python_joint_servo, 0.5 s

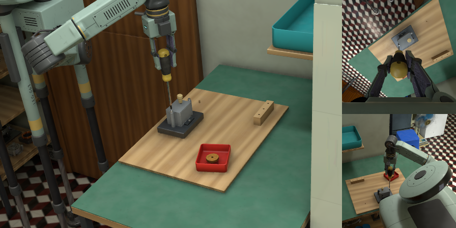R joints 65 111 -61 106 -60 110 -94, 625 -42 266, 0 0 -100, 55 83 0, 31. Torso joints 611. Base. Camera 1503 -1283 1008, -49 70 -52, 85 52 -11
arm.servo_j([1.126, 1.931, -1.061, 1.845, -1.054, 1.919, -1.649])
arm.gripper.move(0.031)
torso.move(0.611)
base.move(0.000, 0.000, 0.000)

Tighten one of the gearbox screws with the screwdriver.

arm.servo_j([1.127, 1.930, -1.060, 1.839, -1.054, 1.925, -2.334])
arm.gripper.move(0.000)
torso.move(0.609)
